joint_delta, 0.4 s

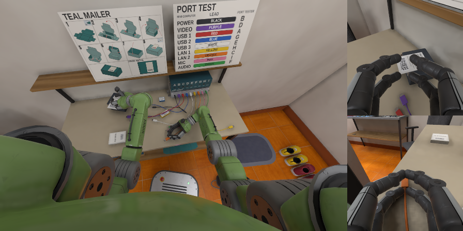R joints -10 4 49 18 113 -138 24, 373 67 27, -58 74 -34, 78 62 0, 0, tips 18 -4 146, 18 5 146, -18 8 147, -18 -9 148. L joints 0 -35 73 71 93 99 -57, 495 405 187, 31 83 -47, 94 -35 0, 13, tips 18 15 146, 18 -14 147, -18 -14 147, -18 15 147. Torso joints 700. Base. Camera 100 9 732, 52 7 -85, 13 -99 0

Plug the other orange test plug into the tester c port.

R500439625486550452581500t500528481i500459468m500457467r500544467 L500499500501500500500499t500500501i500500500m500500500r500500500 B500500500
